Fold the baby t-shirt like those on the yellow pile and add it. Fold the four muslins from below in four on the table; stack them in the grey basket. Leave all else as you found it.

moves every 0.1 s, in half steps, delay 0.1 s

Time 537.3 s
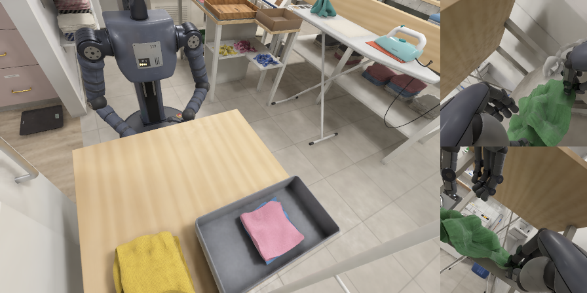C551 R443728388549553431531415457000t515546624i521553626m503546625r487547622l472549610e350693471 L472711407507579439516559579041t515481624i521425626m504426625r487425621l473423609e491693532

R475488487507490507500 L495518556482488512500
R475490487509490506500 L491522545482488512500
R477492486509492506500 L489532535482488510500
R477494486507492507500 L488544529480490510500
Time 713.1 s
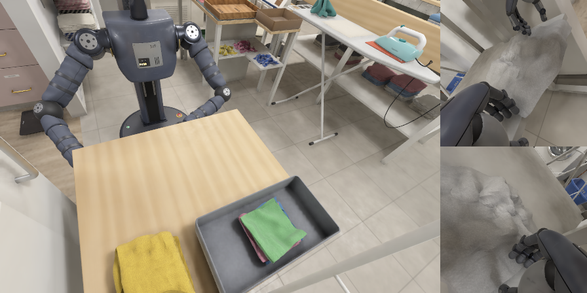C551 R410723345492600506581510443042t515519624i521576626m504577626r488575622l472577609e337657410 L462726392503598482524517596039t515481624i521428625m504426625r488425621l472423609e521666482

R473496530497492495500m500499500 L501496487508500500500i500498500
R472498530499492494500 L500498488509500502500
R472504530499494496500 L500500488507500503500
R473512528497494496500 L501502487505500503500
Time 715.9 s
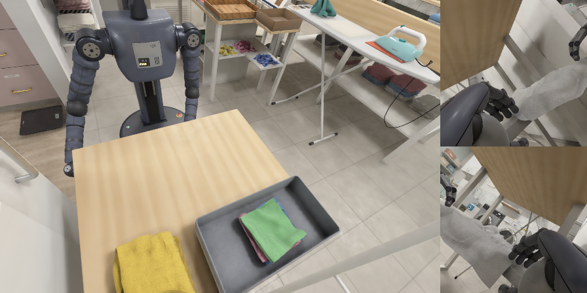C551 R398731360571562466556421473040t515519624i521574626m504574625r488575622l472577609e338685448 L460731390481562424515578561040t515481624i521426625m504426625r488425621l472423609e476695515

L500498498
hold
hold
R500502500t500499500i500502500m500501500r500501500l500502500 L500500500
R500506502t500490500i500510500m500510500r500509500l500510500
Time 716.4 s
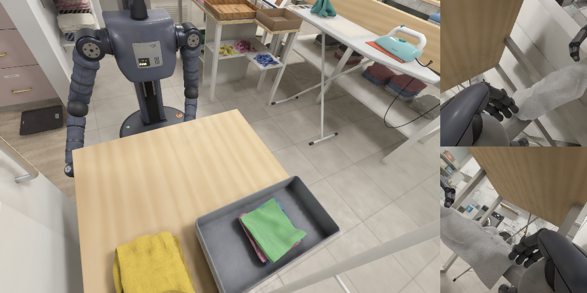C551 R398731360571561466555421474040t515519624i521574626m504574625r488575622l472577609e338685448 L460731390481562424515579560040t515481624i521426625m504426625r488425621l472423609e475695515

R500508502t500487500i500513500m500513500r500513500l500513500
R498508502r500510500
R500506502
R502506502
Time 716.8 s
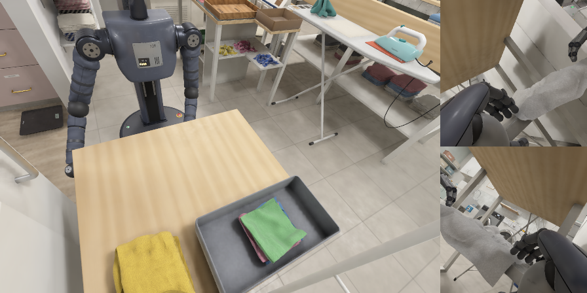C551 R398732360571561466555421474063t515508624i521586626m504586625r488587622l472589609e339685448 L460731390481562424515579560040t515481624i521426625m504426625r488425621l472423609e475695515

R504506501e499498496 L498500500
R504506501 L496502501
R504506501 L491500498
R507506503 L489500496
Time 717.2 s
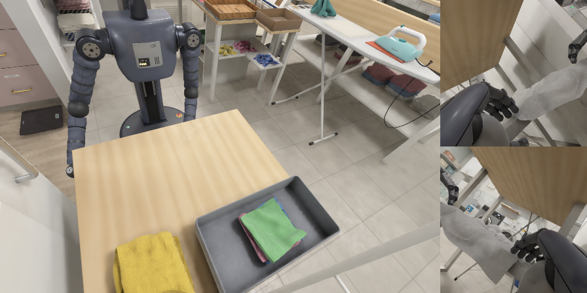C551 R399733360571561466555421474066t515506624i521587626m504587625r488588622l472590609e339685447 L460731390481562424515579560040t515481624i521426625m504426625r488425621l472423609e475695515

R511504502 L487500495
R515502501 L485500495
R519500502 L485498495
R521500504 L487498495
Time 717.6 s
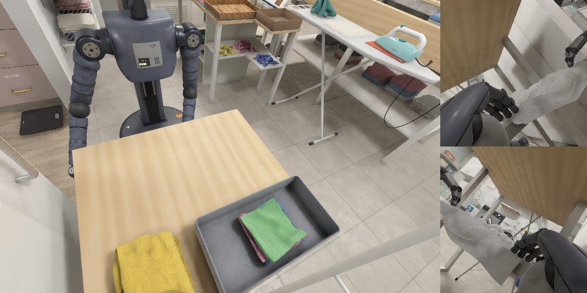C551 R401734361571561466555421474066t515506624i521587626m504587625r488588622l472590609e340686447 L457731389481562424515579560040t515481624i521426625m504426625r488425621l472423609e473695514

R521498504 L489498494
R517498503 L491496494
R513498501 L493496495
R509498502 L495498497
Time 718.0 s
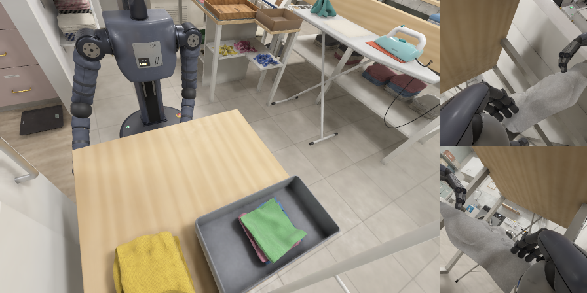C551 R405734361571561466555421474066t515506624i521587626m504587625r488588622l472590609e342687448 L455731388481562424515579560040t515481624i521426625m504426625r488425621l472423609e471695513

R504498501
hold
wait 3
R500504500 L500496502t500498500i500502500m500503500r500502500l500503500
R500506500 L501492504t500496500i500504500m500505500r500505500l500505500
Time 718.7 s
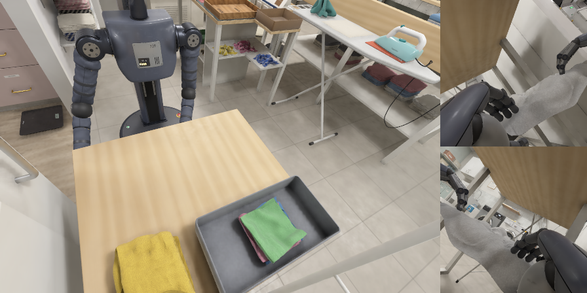C551 R406734362571561466555421474066t515506624i521587626m504587625r488588622l472590609e342687448 L454730387481562424515579560040t515481624i521426625m504426625r488425621l472423609e471695513

R500506500 L501492506t500496500i500504500m500505500l500505500
R500506500 L501492504t500496500i500504500m500505500r500505500l500505500
R502504498 L501494504t500497500i500504500m500505500r500505500l500505500
R503502495 L501494504t500497500i500504500m500505500r500505500l500505500
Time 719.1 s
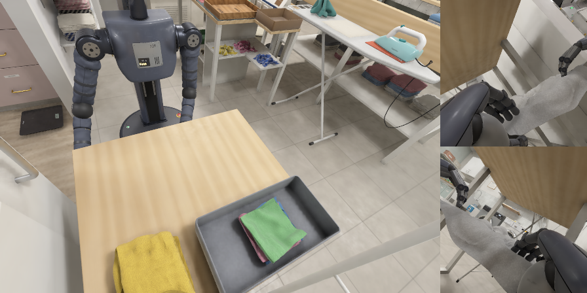C551 R406735362571561466555421474067t515506624i521588626m504588625r488588622l472590609e343687448 L454729388481562424515579560031t515477624i521430625m504432625r488430621l472429609e472695514

R504502491m500499500 L501496504t500496500i500504500m500505500r500505500l500505500
R506502491 L501496504i500504500m500505500r500505500l500505500
R506502491i501498499 L501496504t499496500i500504500m500505500r500505500l500505500
R506500491 L501494504t499496500i500504500m500505500r500505500l500505500
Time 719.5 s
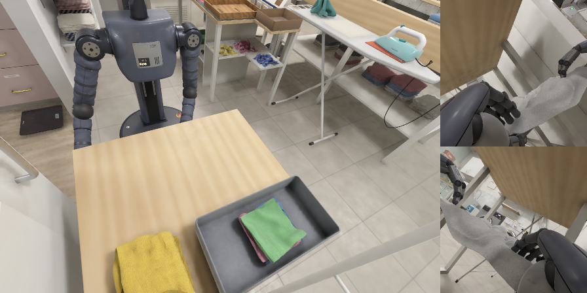C551 R407735360571561466555421474067t515506624i521588626m504588625r488588622l472590609e344687446 L454728389481562424515579560021t516473624i521436625m504438625r488437622l472436609e473695515

R506502491 L501496504t500496500i500504500m500505500r500505500l500505500
R507502493i500499500m500498500 L501500504t500496500i500504500m500505500r500505500l501505500
R505502495 L501500504t500496500i500504500m500506500r500505500l501505500
R501500496 L501500504t500496500i500505500m500506500r500505500l500505500
